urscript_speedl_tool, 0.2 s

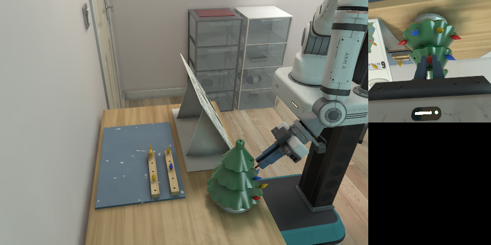R 222 561 635, -70 71 -9, 13 0 -99, 11. Base. Camera 1494, 0 56 83, 100 0 0

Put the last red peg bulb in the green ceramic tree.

speedl(in_tool([-0.002, 0.000, 0.017, 0.00, 0.00, 0.00]), a=5)
rq_move(255)
set_base([0.000, 0.000, 0.00])
